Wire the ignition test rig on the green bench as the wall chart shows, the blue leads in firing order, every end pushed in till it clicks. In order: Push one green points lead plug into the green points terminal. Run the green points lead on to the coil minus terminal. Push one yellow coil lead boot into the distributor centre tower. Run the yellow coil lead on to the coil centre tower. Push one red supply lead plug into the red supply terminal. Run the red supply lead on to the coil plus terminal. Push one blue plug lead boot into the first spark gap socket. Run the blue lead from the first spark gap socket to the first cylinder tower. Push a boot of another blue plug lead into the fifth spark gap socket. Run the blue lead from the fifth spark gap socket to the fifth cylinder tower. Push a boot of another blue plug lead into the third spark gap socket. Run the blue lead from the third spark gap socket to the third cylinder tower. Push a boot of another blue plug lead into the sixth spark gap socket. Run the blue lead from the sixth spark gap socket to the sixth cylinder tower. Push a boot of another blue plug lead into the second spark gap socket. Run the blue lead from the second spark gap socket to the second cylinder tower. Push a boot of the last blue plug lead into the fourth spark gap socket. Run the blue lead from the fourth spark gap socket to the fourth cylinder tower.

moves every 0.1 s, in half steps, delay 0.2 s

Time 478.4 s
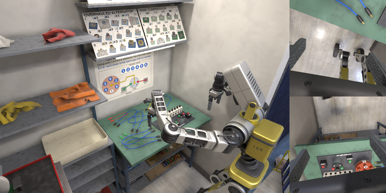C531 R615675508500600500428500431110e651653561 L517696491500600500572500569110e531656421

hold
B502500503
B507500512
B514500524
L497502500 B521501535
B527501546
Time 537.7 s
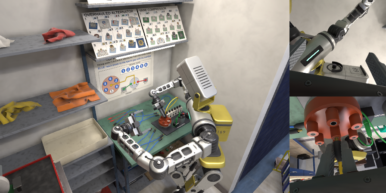C531 R539732554547573451571501570014e579675605 L500675471571513569461426554110e514678386

R500520500
R502522501
R502516501
R502516501503500502500
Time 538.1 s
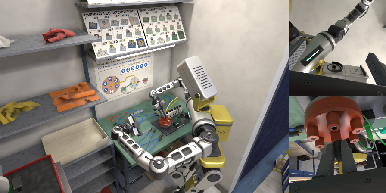C531 R539733554547574452571500570014e579675605 L500675471571513569461426554110e514678386

hold
hold
R500508500
R500502500503500502513
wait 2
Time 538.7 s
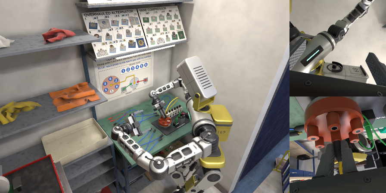C531 R539733554547574452571500570014e579676605 L500675471571513569461426554110e514678386

hold
hold
hold
R491480508
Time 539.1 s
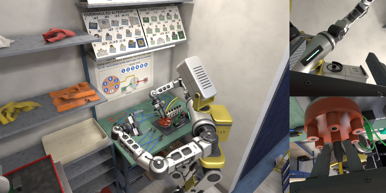C531 R539734554547575453571500570027e579675605 L500675471571513569461426554110e514678386

R481460519
R475450527
R473448530500500500506
R476456542505500504500
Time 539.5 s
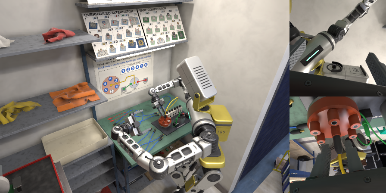C531 R537729556546575453571500570027e579675605 L500675471571513569461426554110e514678386

R483470560508500509500
R497500582514500518500
R508528600521498525500
R511540610524498528500
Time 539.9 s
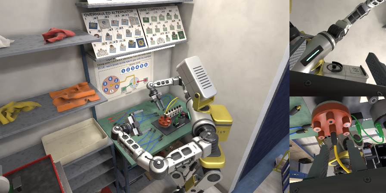C531 R532720567542579456571501570033e579673605 L500675471571513569461426554110e514678386

R506536609527496527500
R505532601525496523500e534472495
R504530585523496517500
R508536553514496511500
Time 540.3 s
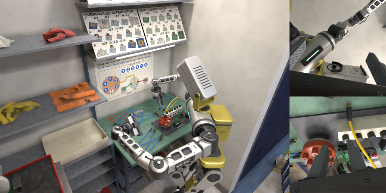C531 R534728590526592472569502572033e590663605 L500675472571513569461426554110e514678386

R513538522509498504500
R511526506
R503508500502500501500
hold
